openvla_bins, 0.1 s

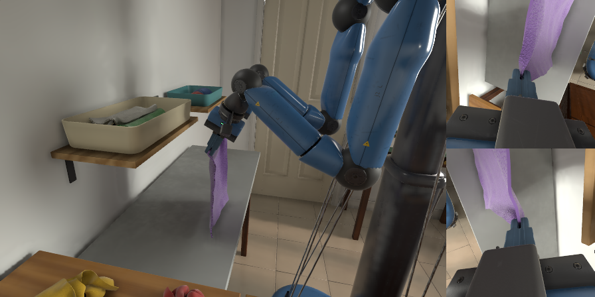R 10 -69 948, -50 83 24, -86 -52 2, 3. L -35 2 757, -42 72 56, 86 51 -2, 4. Base. Camera 577, 2 -94 -35

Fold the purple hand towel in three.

128 128 128 128 128 128 0 128 128 128 128 128 128 0 128 128 128
